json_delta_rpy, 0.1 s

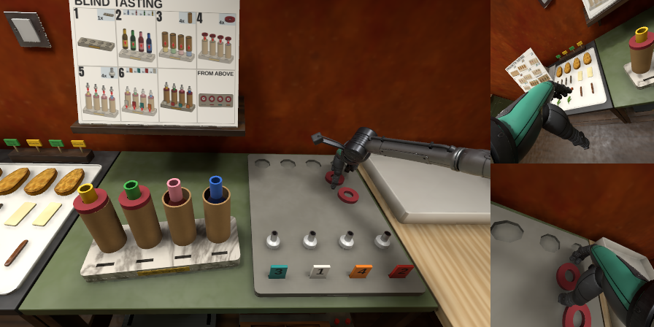R 557 -535 32, 2 1 -100, 72 -69 0, 75, tips 15 2 124, 24 91 126, 7 91 125, -10 40 66, -21 39 59. L 430 370 242, 0 0 -100, -100 0 0, 96, tips 15 12 123, 21 -106 124, 4 -106 125, -13 -107 122, -28 -104 102. Base. Head -22 33. Camera 125 -32 538, 72 -31 -62, -37 -93 4

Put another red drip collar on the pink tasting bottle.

{"right": {"position": {"x": 0.3, "y": 0.1, "z": 1.4}, "grip": 0.66, "thumb": {"thumb_x": 0.0, "thumb_y": 5.5, "thumb_z": 0.0}, "index": {"index_x": -0.5, "index_y": -5.1, "index_z": 0.0}, "middle": {"middle_x": 0.0, "middle_y": -5.6, "middle_z": -0.2}}}
